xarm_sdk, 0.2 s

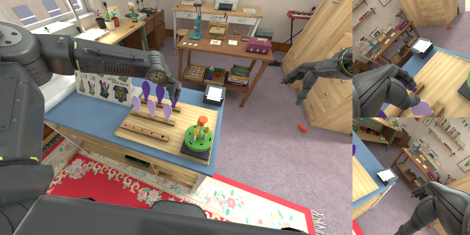R 476 -310 332, 0 0 -100, 100 0 0, 81, tips 13 -10 103, 18 89 104, 3 90 105, -11 90 102, -24 88 86. L 547 68 193, -12 -1 -99, -92 38 11, 18, tips 13 -24 104, 20 -55 105, 6 -55 106, -9 -34 55, -18 -33 50. Base. Head 7 52. Camera 128 8 589, 61 7 -79, 12 -99 0
right.set_servo_cartesian([476.0, -309.6, 331.6, -179.9, -0.1, 90.1])
right.set_gripper_position(850)
right.move_thumb(12.5, -10.4, 103.3)
right.move_index(17.8, 89.0, 104.3)
right.move_middle(3.3, 89.6, 105.3)
right.move_ring(-10.6, 89.9, 102.2)
right.move_little(-23.7, 87.8, 85.8)
left.set_servo_cartesian([546.5, 67.9, 193.4, 173.7, -3.1, -111.9])
left.set_gripper_position(194)
left.move_thumb(12.6, -23.9, 104.3)
left.move_index(19.6, -54.8, 105.2)
left.move_middle(5.7, -54.9, 105.8)
left.move_ring(-8.7, -33.6, 55.1)
left.move_little(-18.1, -32.8, 49.8)
base.move(0.0, 0.0, 0.0)
head.move(6.9, 51.7)

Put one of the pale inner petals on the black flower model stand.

right.set_servo_cartesian([476.1, -309.6, 331.5, -179.9, 0.0, 90.1])
left.set_servo_cartesian([561.7, 98.6, 168.0, 172.4, -0.4, -104.4])
left.set_gripper_position(192)
left.move_thumb(12.5, -23.8, 104.3)
left.move_index(19.6, -55.1, 105.2)
left.move_middle(5.6, -54.6, 105.8)
left.move_ring(-8.7, -33.7, 54.7)
left.move_little(-17.4, -32.9, 49.2)
base.move(0.0, -0.2, 0.0)
